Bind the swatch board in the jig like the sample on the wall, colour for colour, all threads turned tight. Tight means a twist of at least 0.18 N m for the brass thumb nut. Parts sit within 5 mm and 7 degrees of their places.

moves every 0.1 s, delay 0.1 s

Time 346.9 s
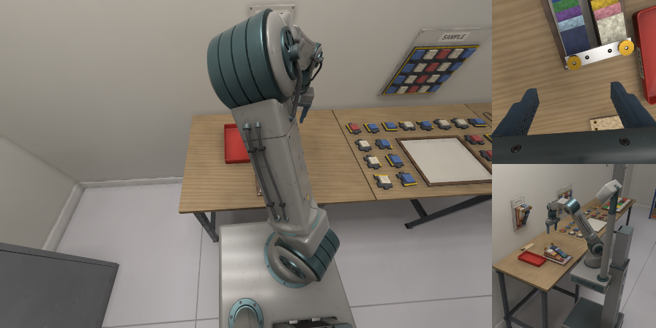C556 R542620383501600500401501515080e503530310 E495556

hold
hold
hold
hold
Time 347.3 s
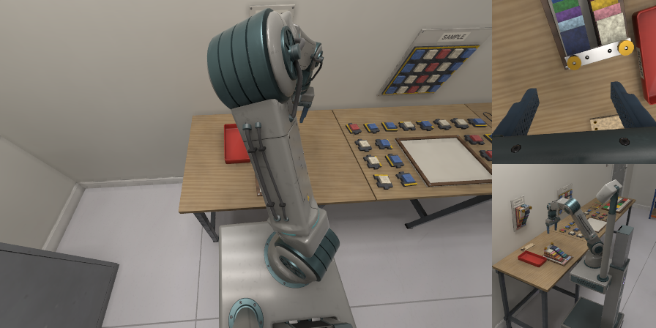C556 R542620383501600500401501515080e503530310 E495556

hold
hold
hold
hold
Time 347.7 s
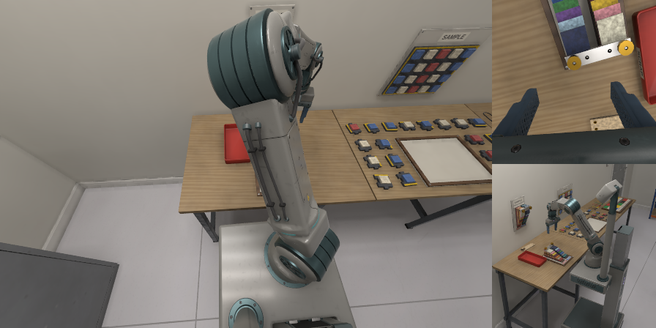C556 R542620383501600500401501515080e503530310 E495556

done
